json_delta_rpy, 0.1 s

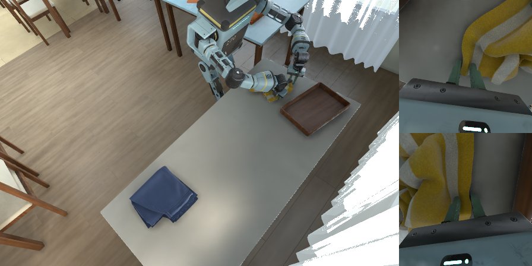R 518 -40 16, -9 22 -97, 99 -6 -11, 26. L 518 136 15, -3 -18 -98, -88 -46 11, 21. Base. Camera 1021 -1134 1404, -44 31 -84, 71 69 -11

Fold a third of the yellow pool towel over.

{"right": {"position": {"x": -2.2, "y": 0.2, "z": 0.1}, "grip": 0.19}, "left": {"position": {"x": -1.6, "y": -0.8, "z": 0.0}, "rotation": {"roll": -0.2, "pitch": 0.0, "yaw": 0.1}, "grip": 0.17}}
